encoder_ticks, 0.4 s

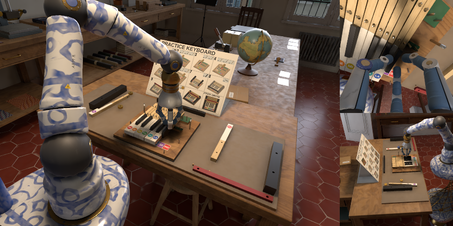R joints -45 33 -68 117 39 54 47, 457 -63 81, 4 -1 -100, 0 -100 1, 21, tips 0 -16 146, 18 11 146, -16 11 146. Torso joints 495. Base. Camera -172 -371 585, 75 37 -55, 47 -88 5
1537,2427,1277,3375,2492,2663,2581,21,0,-16,146,18,11,146,-16,11,146,495,0,0,2048

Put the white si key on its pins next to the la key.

1452,2408,1228,3321,2444,2734,2685,29,0,-23,147,20,12,146,-20,12,146,495,0,0,2048
